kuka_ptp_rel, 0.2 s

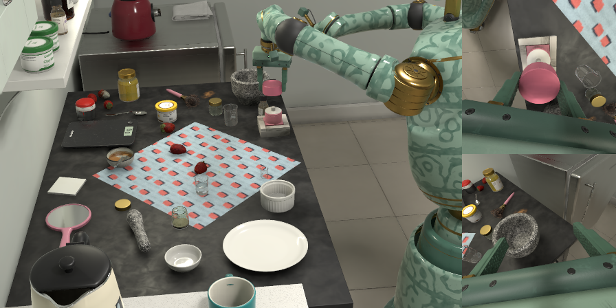R joints 96 30 -86 89 49 -63 -100, 739 -105 165, 84 18 -52, 22 -98 2, 110. L joints 122 13 -117 67 143 -92 12, 622 95 141, 0 0 -100, 89 46 0, 59. Torso joints 206. Base. Camera -562 1642 1016, 57 -65 -49, -76 -65 -3

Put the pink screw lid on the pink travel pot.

R: PTP_REL {A1 0.01, A2 0.05, A3 0.02, A4 0.15, A5 -0.01, A6 -0.11, A7 0.08}
L: PTP_REL {A1 -1.13, A2 -1.65, A3 -0.37, A4 -2.51, A5 -0.18, A6 -0.01, A7 8.28}
L: GRIP(48.6)
